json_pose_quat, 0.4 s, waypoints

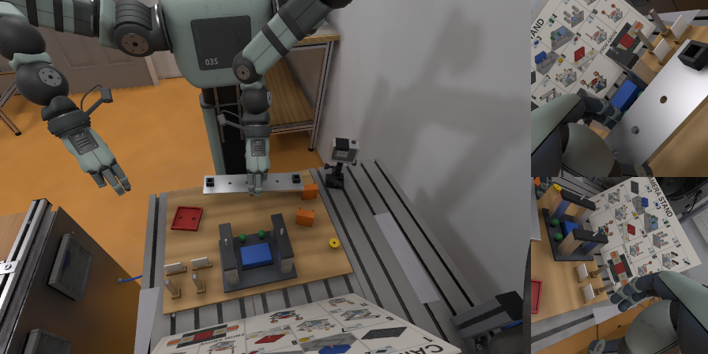R 436 -266 223, 0 -1 -100, 86 51 -1, 44, tips 12 11 105, 20 68 106, 6 68 105, -8 34 55. L 410 18 119, 1 -4 -100, -99 11 -2, 52, tips 13 -9 105, 20 -74 106, 5 -74 106, -9 -36 47. Base. Camera 844 -40 635, -65 13 -75, 20 98 0
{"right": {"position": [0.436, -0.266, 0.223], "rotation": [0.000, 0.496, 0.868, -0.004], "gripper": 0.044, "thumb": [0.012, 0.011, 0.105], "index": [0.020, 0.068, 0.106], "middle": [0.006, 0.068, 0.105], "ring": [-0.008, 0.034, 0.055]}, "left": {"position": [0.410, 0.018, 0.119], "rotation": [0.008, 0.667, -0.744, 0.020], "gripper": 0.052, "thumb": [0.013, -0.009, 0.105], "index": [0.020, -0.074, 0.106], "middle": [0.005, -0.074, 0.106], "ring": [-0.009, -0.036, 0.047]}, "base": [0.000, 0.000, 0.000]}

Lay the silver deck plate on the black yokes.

{"right": {"gripper": 0.045, "middle": [0.005, 0.068, 0.105]}, "left": {"position": [0.515, 0.001, 0.153], "rotation": [-0.005, 0.697, -0.717, 0.012], "gripper": 0.038, "thumb": [0.015, -0.038, 0.098], "index": [0.020, -0.060, 0.105], "middle": [0.004, -0.059, 0.103]}}
